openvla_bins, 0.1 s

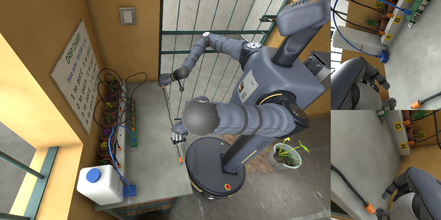R -16 -184 1094, -16 13 98, -98 9 -17, 8, tips 15 30 124, 15 63 125, 6 44 74, -10 41 66, -22 39 60. L 67 163 718, 1 96 29, 94 -11 32, 9, tips 15 -30 124, 15 -63 125, 6 -44 74, -10 -40 66, -22 -39 59. Base. Camera 751, 6 -66 -75

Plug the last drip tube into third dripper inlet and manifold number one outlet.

129 128 130 139 127 129 22 128 128 128 128 128 128 128 128 128 128 128 128 128 128 128 130 139 136 117 137 127 23 128 128 128 128 128 128 128 128 128 128 128 128 128 128 128 128 128 128
